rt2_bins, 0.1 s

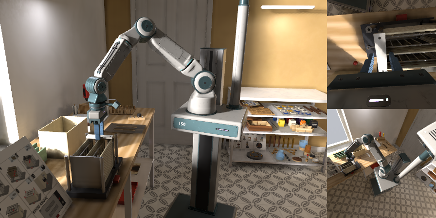R 448 -362 180, -1 0 -100, 95 32 -1, 38. Base. Camera 1325 303 623, -89 -36 -29, -38 92 1

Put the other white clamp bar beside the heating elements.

0 127 127 133 128 128 128 167 128 128 128
